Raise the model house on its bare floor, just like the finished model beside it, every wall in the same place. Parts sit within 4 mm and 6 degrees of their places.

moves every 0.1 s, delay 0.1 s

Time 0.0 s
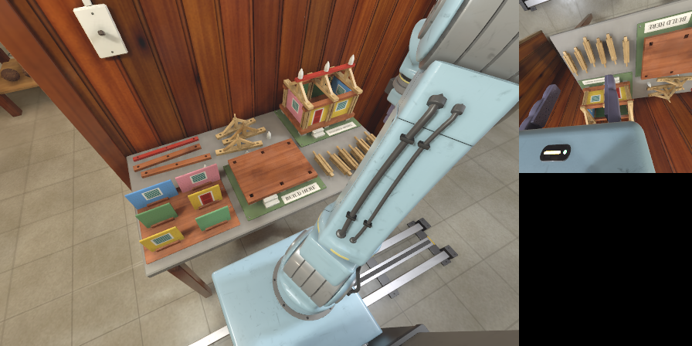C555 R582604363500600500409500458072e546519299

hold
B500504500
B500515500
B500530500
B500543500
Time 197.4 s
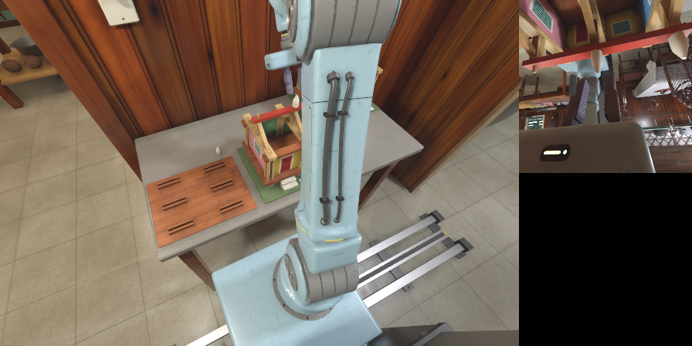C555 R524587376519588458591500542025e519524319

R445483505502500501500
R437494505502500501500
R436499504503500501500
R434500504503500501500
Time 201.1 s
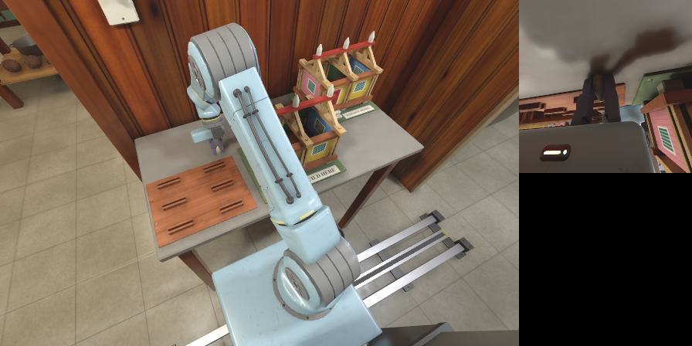C555 R464654380515593466591500541016e483553343

hold
R500489500
R500475500
R501459500
R502449499
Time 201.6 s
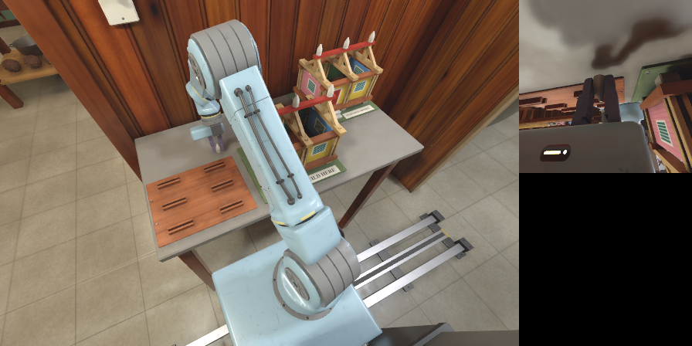C555 R464649380515593466591500541016e484550341

R503444498
R504443498
R508442497e518477482
R514442494e521477481
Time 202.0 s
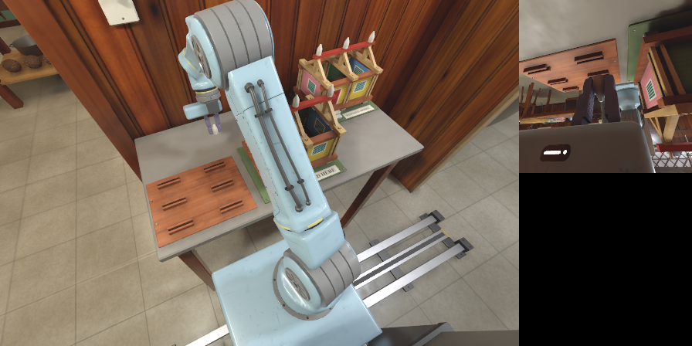C555 R466626380515593466591500541016e489540332

R526448488
R537457483
R546463480
R549469478
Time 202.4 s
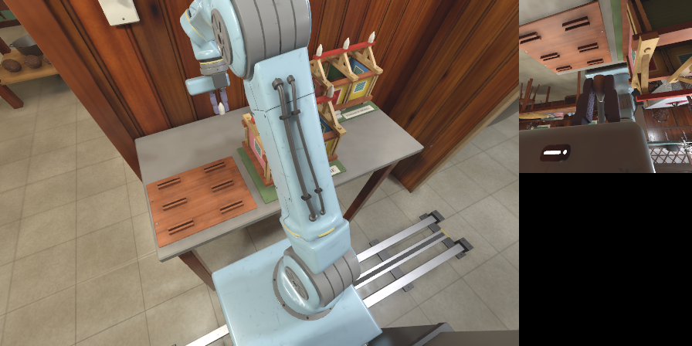C555 R476603375515593466591500541016e500529322

R549476478
R543486481
R527499489
R511509496
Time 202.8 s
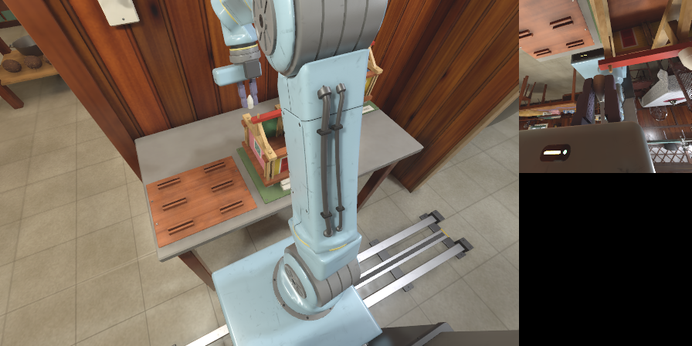C555 R496593366515593466591500541016e511521309

R502509499
hold
R500500500
hold
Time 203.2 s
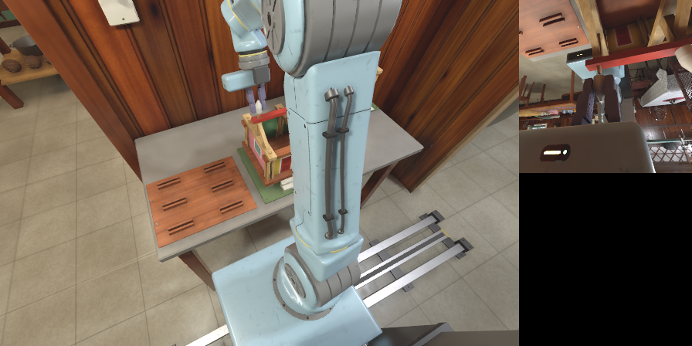C555 R499595365516593466591500541016e512521308

hold
hold
R500501500500499501500
R500502501
R501503501
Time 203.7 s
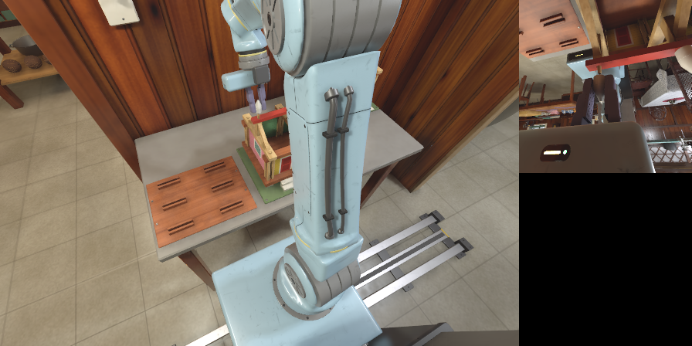C555 R499595365515593466591500542016e512521308

R500504500
R500504500
R500504500
R500505500
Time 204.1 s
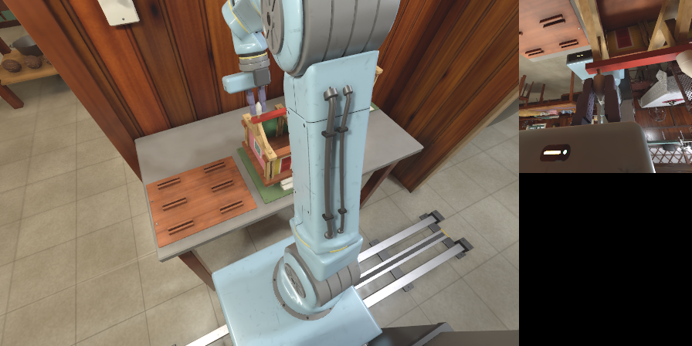C555 R499597365515593466591501542016e512521309

R500506500
R500506500
R500506500
hold
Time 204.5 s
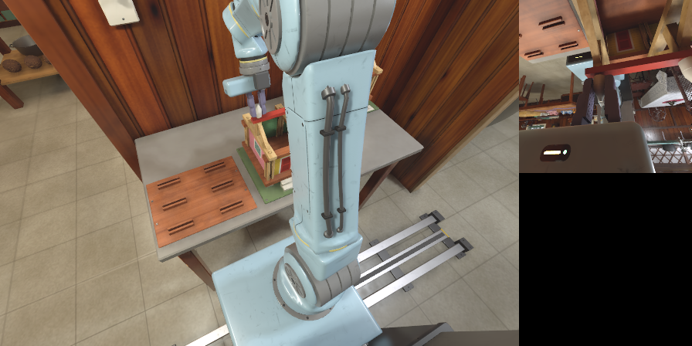C555 R499599365515593466591501542016e512521309

hold
hold
R500501500500500500510
hold
hold
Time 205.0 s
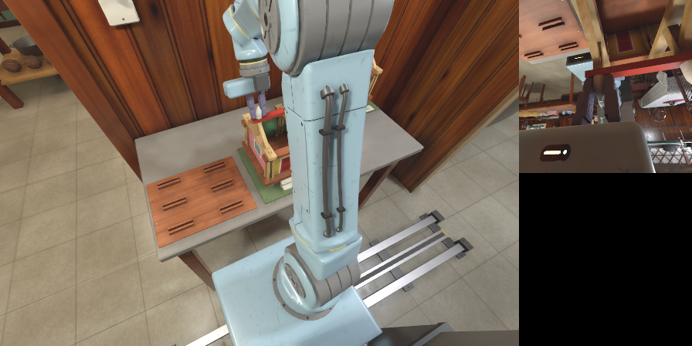C555 R499600365515593466591501542017e511522310

hold
R501500501
R502499501
R503494501
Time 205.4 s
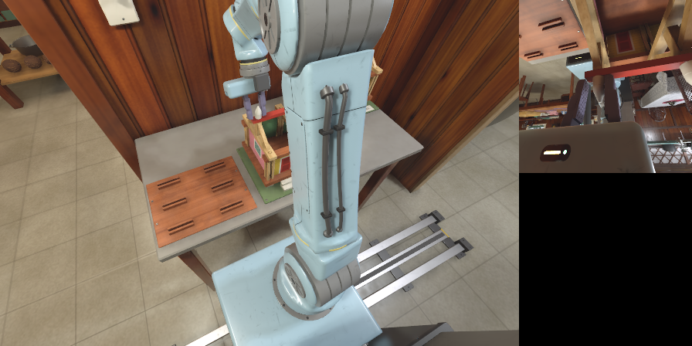C555 R499600365515593466591501542026e512522310

R502484501
R503475494500500500508
R508469482
R513467471500500500519
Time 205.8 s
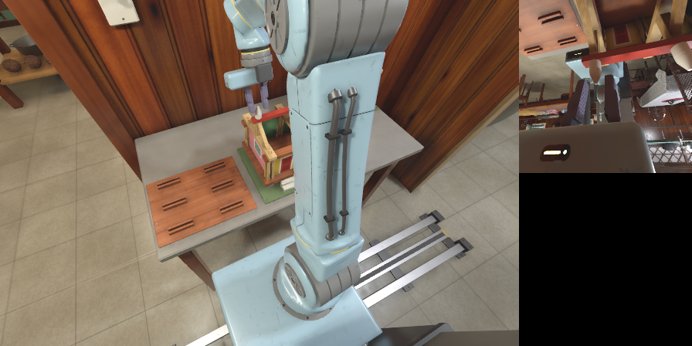C555 R501592363515593466591501542028e513521307

R516471466
R515478468500500500508
R512483475
R507489484
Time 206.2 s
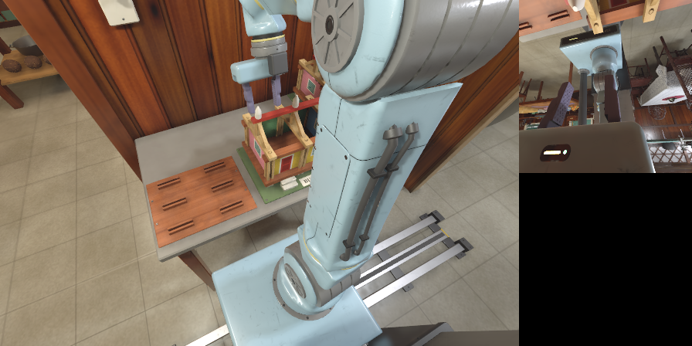C555 R507581350515593467591501542050e521516292

hold
hold
hold
hold
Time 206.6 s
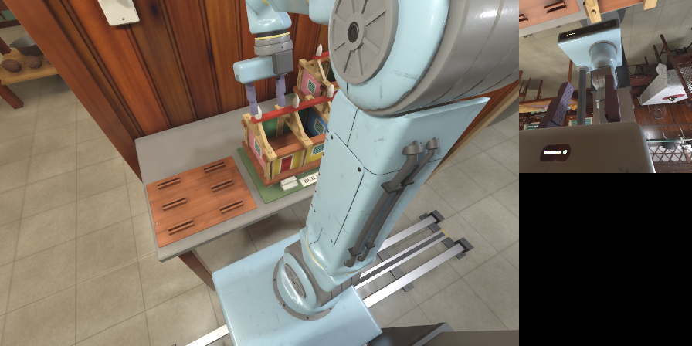C555 R508579347515593466591501542050e523515288

hold
hold
hold
hold
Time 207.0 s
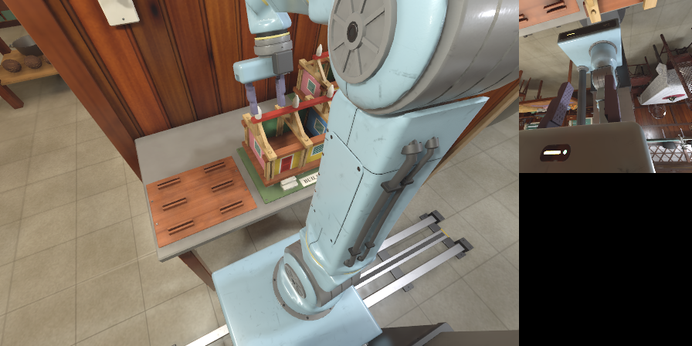C555 R508579347515593466591501542050e523516288

hold
hold
hold
hold
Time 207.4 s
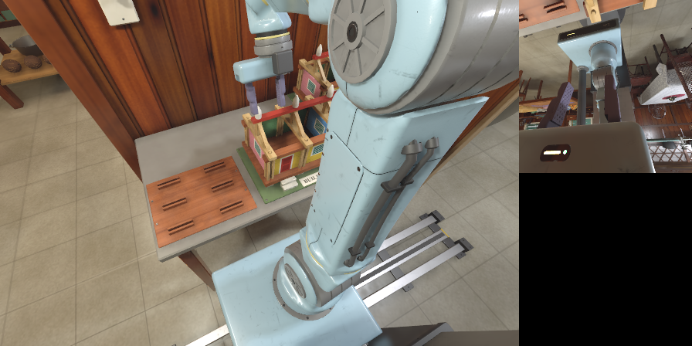C555 R508579347515593466591501542050e523516288

done
